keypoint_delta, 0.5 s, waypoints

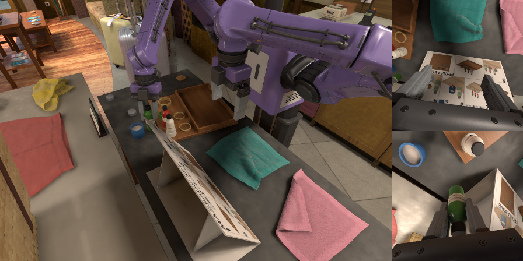R -182 496 614, -3 97 -25, 100 1 -9, 32. L 76 351 480, 0 100 0, 49 0 -87, 94. Base. Camera 673, -2 68 73, 100 2 0

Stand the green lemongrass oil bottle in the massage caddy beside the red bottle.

R514464667496501514483501495 L500499501500501500500501500 B500500500
